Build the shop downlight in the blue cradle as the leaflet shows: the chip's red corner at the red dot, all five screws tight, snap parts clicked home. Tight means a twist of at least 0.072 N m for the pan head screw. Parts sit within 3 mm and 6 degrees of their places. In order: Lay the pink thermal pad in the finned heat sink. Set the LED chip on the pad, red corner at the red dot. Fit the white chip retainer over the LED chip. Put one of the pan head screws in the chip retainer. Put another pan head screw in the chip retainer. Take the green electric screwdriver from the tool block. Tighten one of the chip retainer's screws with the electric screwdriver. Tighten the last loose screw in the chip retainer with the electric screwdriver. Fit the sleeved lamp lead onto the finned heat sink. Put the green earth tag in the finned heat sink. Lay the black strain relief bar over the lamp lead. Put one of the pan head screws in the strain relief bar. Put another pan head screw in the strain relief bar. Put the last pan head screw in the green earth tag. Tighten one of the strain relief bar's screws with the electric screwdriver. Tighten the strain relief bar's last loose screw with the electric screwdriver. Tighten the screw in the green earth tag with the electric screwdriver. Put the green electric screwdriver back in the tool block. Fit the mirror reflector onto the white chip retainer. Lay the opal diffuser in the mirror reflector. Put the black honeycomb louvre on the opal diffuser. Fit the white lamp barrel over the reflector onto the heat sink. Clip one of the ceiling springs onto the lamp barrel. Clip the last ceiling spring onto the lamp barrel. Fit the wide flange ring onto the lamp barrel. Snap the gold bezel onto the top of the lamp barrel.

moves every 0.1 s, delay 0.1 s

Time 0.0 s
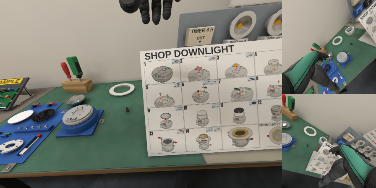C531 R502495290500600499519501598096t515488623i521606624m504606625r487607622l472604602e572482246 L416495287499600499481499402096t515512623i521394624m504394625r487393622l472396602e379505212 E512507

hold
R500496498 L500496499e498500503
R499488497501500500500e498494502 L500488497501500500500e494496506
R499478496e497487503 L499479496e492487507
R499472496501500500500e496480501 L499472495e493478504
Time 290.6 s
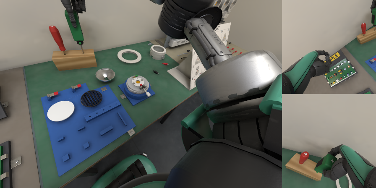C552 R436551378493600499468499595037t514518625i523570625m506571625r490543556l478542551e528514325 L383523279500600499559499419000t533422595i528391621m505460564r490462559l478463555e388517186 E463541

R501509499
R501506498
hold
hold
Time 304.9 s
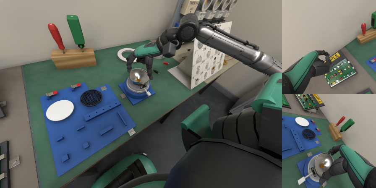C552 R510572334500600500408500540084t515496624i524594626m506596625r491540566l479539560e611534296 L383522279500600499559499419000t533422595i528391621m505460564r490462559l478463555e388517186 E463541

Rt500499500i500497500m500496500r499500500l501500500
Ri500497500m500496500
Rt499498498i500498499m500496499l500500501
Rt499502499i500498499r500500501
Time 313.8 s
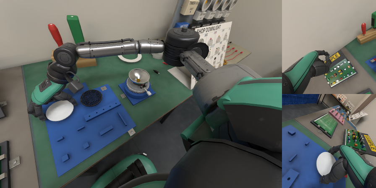C552 R438597297500600499419500441086t515498624i524599625m506600625r490540566l479539559e537538330 L383522279500600499559499419000t533422595i528391621m505460564r490462559l478463555e388517186 E463541

Rt500501500i500501500m500495500
Rt500505501i500498501m500498501
Rt500511501i500494501m500496500r500500499l500500499
Rt500518501i500492501m500494500r500500497l501500497
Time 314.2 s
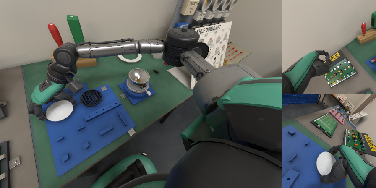C552 R438597297500600499419500441084t515499624i524598626m506598625r490540566l479539559e537538330 L383522279500600499559499419000t533422595i528391621m505460564r490462559l478463555e388517186 E463541

Rt501518500i499492501m500492500
Ri499492501r500500497l501501497
Rr500500497l501500498
Rl500500498
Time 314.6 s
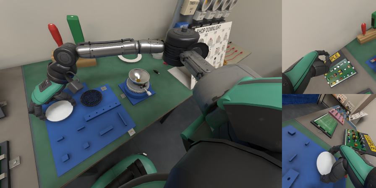C552 R438597297500600499419500441082t515501624i524598625m506597625r490540562l479540556e537538330 L383522279500600499559499419000t533422595i528391621m505460564r490462559l478463555e388517186 E463541

Rr500500497l500500498
hold
R500496500i499491501r500501497l500501498
R500491500
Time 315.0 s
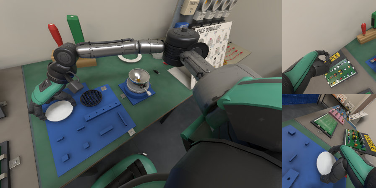C552 R438597297500600499419500441082t515501624i524598625m506597625r490540559l479540554e537538330 L383522279500600499559499419000t533422595i528391621m505460564r490462559l478463555e388517186 E463541

R504483502
R512475506r499501499l500501499
R523471512e525486503
R534472517e536487503
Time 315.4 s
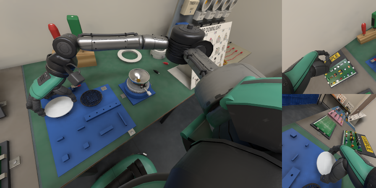C552 R441589298500600499419500441082t515501624i524598625m506597625r490541557l478541552e540536330 L383522279500600499559499419000t533422595i528391621m505460564r490462559l478463555e388517186 E463541

R542474521r500501499l500501499e543490501
R545475523e546493498
R545475524e545494494
R545478523e543495492
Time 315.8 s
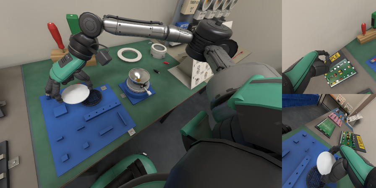C552 R460577308500600500419499441082t515501624i524598625m506597625r490542556l478542551e561530330 L383522279500600499559499419000t533422595i528391621m505460564r490462559l478463555e388517186 E463541

R546481523e543497489
R548485524e541500487
R548486526e541498484
R549491525
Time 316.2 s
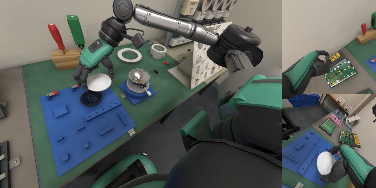C552 R476571317500600500419499441082t515501624i524598625m506597625r490542556l478542551e574530326 L383522279500600500559499419000t533422595i528391621m505460564r490462559l478463555e388517186 E463541

R549493526
R550497526
R549499526
R547500525
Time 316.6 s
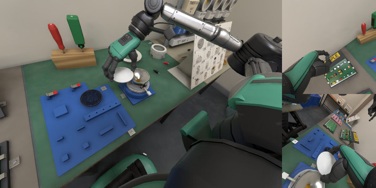C552 R496569327499600499419499441082t515501624i524598625m506597625r490542556l478542551e590531318 L383522279500600499559499419000t533422595i528391621m505460564r490462559l478463555e388517186 E463541

R539503521
R527509515
R515510508
R506506503
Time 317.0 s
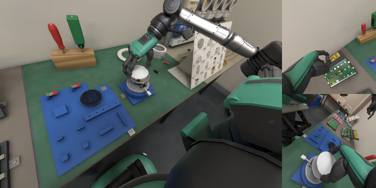C552 R510571334500600499419499441082t515501624i524598625m506597625r490542556l478542551e599531311 L383522279500600499559499419000t533422595i528391621m505460564r490462559l478463555e388517186 E463541

hold
hold
hold
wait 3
R501500500502500501500
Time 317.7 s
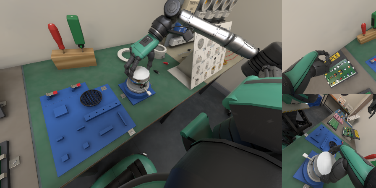C552 R510572335500600499419500441082t515501624i524598625m506597625r490542556l478542551e599531311 L383522279500600499559499419000t533422595i528391621m505460564r490462559l478463555e388517186 E463541

R501501500505500503500
R502502499508500506500
R502502499510500508500
R503502499510500508500
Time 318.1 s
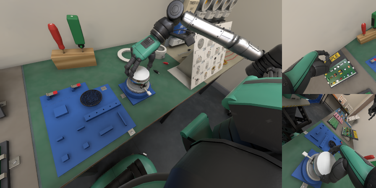C552 R511572335495600507419500441082t515501624i524598625m506597625r490542556l478542551e601531309 L383522279500600499559499419000t533422595i528391621m505460564r490462559l478463555e388517186 E463541

R502502500509500507500
R501504499506500504500
R501505499
R502504498
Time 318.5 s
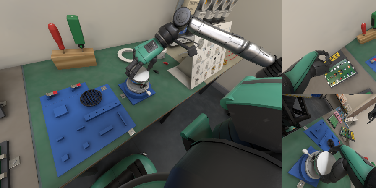C552 R511574335487598518419500441082t515501624i524598625m506597625r490542556l478542551e607531303 L383522279500600499559499419000t533422595i528391621m505460564r490462559l478463555e388517186 E463541

R502502498500500501500t500516500m501492500r500501499
R502501498
hold
hold
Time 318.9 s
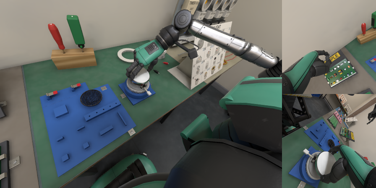C552 R511574334486597518419499441082t514501624i523598625m506598625r490543556l478542551e607531302 L383522279500600499559499419000t533422595i528391621m505460564r490462559l478463555e388517186 E463541

hold
Rt500508501i500495501m500496500
Rt500501500i500500501m499500500
Rt500499500i500501500m500501500
Rt500499500i500501500m500502500
Rt500498500i500502500m501502500
Rt500497500i500502500m500502500
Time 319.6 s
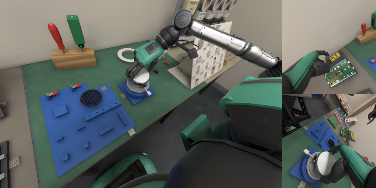C552 R511574334486597518419499441086t514499624i523600625m506600625r490543556l478542551e607531302 L383522279500600499559499419000t533422595i528391621m505460564r490462559l478463555e388517186 E463541

R500500500t501490499i500504499m500506500r500499504l500498503
R500500500t501492500i500504499m500505500l500499503
Ri500502500m500502500r500498507l501498505
Ri500499501m500498500r500499504
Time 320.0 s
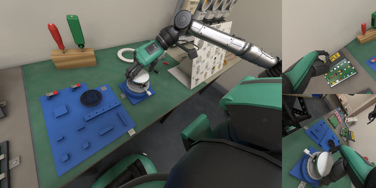C552 R511575334486597518419499441096t514490623i523605624m506605625r490542559l478541554e607531302 L383522279500600499559499419000t533422595i528391621m505460564r490462559l478463555e388517186 E463541

Rr500500504l500500503
Rr500500502l500500503
Rr500500502l500500502
Rr500500502
Rr500500502l500500501
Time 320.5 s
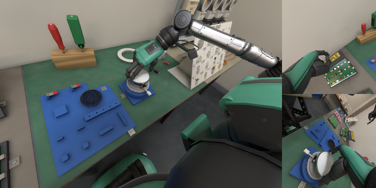C552 R511575334486597518419499441096t515490624i523603625m506603625r490541565l478540558e607531302 L383522279500600499559499419000t533422595i528391621m505460564r490462559l478463555e388517186 E463541

Rr500499501
hold
Rl501499501
hold
R500498499t500499500i501502500m500502500
R497488498500499499500t500498499i501502499m500503500
R490479496499497499500
R474480490498492497500
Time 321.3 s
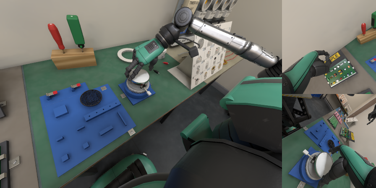C552 R510570334487598517420500440096t515488623i524602625m506606625r490540566l479539560e606531303 L383522279500600499559499419000t533422595i528391621m505460564r490462559l478463555e388517186 E463541

R458488484496487496500i500504499
R449498481495485495500e453497543
R447505480495485495500
R449513480496485495500
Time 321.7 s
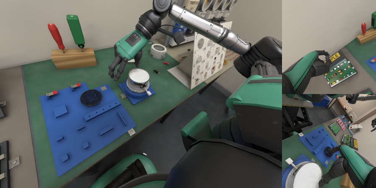C552 R492568326491599509433500426096t515488623i524604625m506606625r490540566l479539560e589530319 L383522279500600499559499419000t533422595i528391621m505460564r490462559l478463555e388517186 E463541

R451521479496485495500
R453527481497486496500
R455532482497487496500e444508517
R459535483497488496500e447509511
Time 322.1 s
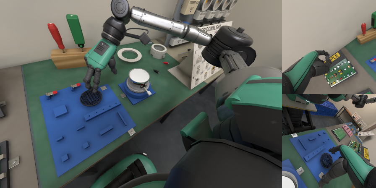C552 R473579318497600502450500414096t515488623i524605625m506606625r490540566l479539560e565532329 L383522279500600499559499419000t533422595i528391621m505460564r490462559l478463555e388517186 E463541

R463534485498489497500
R475531489499493498500
R487527494499497499500
R497516499
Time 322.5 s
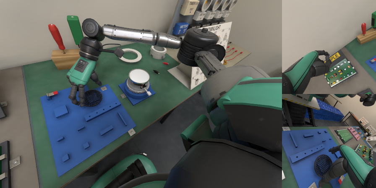C552 R462591314501600500459500409096t515488623i524605625m506606625r490540566l479539560e551537331 L383522279500600499559499419000t533422595i528391621m505460564r490462559l478463555e388517186 E463541

R500506500500500501500
hold
R500499500
hold
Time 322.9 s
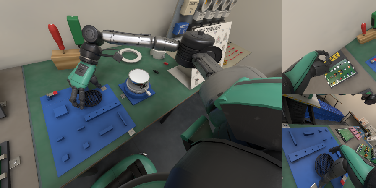C552 R461593314500600499459500409096t515488623i524605625m506606625r490540566l479539560e550539331 L383522279500600499559499419000t533422595i528391621m505460564r490462559l478463555e388517186 E463541

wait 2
R500502500
R499505499
R499507499
R500506500
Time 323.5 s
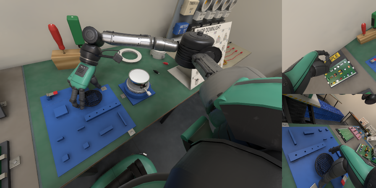C552 R461595313500600499459500409096t515488623i524605625m506606625r490540566l479539560e550539331 L383522279500600499559499419000t533422595i528391621m505460564r490462559l478463555e388517186 E463541

R500505500
R500504500
hold
hold
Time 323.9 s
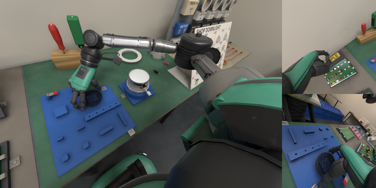C552 R461597313500600499459500409096t515488623i524605625m506606625r490540566l479539560e549540331 L383522279500600499559499419000t533422595i528391621m505460564r490462559l478463555e388517186 E463541

hold
hold
hold
R501499500
hold
R500499500
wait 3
Rt500508502i500495501m500495500
hold
Ri500496500m500495500
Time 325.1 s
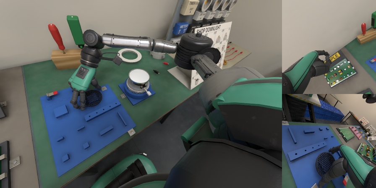C552 R461597314500600499459500409095t515491624i523600626m506603625r490540566l479539560e549540331 L383522279500600499559499419000t533422595i528391621m505460564r490462559l478463555e388517186 E463541

Ri500501499m500495500
Rt501498500i500507498m500495500
Rm500495500
Rt500498500m500495500
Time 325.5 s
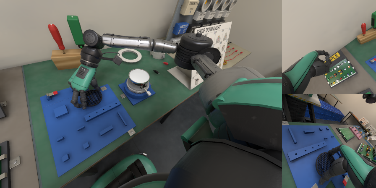C552 R461597314500600499459500409090t515494624i523599626m506597625r490540566l479539560e549540331 L383522279500600499559499419000t533422595i528391621m505460564r490462559l478463555e388517186 E463541

Rm500495500
Rm500495500
Rm501495500
Rm501499500
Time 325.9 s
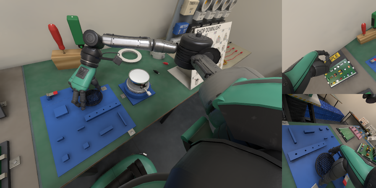C552 R461597314500600499459500409091t515492624i523602625m506592625r490540566l479539560e549540331 L383522279500600499559499419000t533422595i528391621m505460564r490462559l478463555e388517186 E463541

Rt500507502i500499500m500499500l500500499
Rt500513503i500496501m500496500r500500497l500500497
Rt501517503i500495501m499493499l501500497
Rt500514502m500491499r500500497
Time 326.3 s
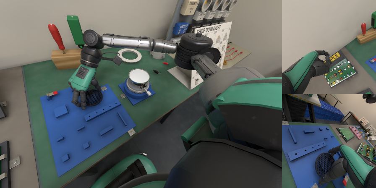C552 R461597314500600499459500409086t515494625i523598627m506592625r490540565l479539559e549540331 L383522279500600499559499419000t533422595i528391621m505460564r490462559l478463555e388517186 E463541

Rt500512502r500500497l501501497
hold
Rr500500497l500500498
Rr500500497l500500498
R500499500
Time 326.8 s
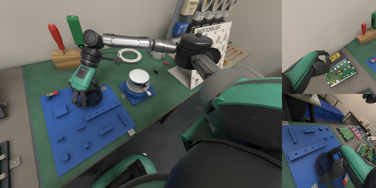C552 R461597314500600499459500409084t515495625i523595627m506592625r490540560l479539554e549540331 L383522279500600499559499419000t533422595i528391621m505460564r490462559l478463555e388517186 E463541

R500494500
R501488500t499512502r500501498l500501498
R506478502500501500500e508488501
R513471505500503500500
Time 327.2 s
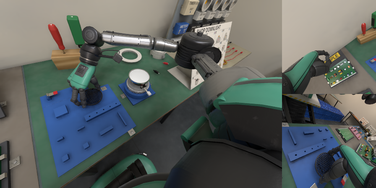C552 R461594314500600499459500409083t515495625i523595627m506592625r491540558l479540552e550539331 L383522279500600499559499419000t533422595i528391621m505460564r490462559l478463555e388517186 E463541

R524466510500507500500m500491500r499501499l500501499
R533466514500510500500
R539467516500512500500
R540468516500512500500r500502500
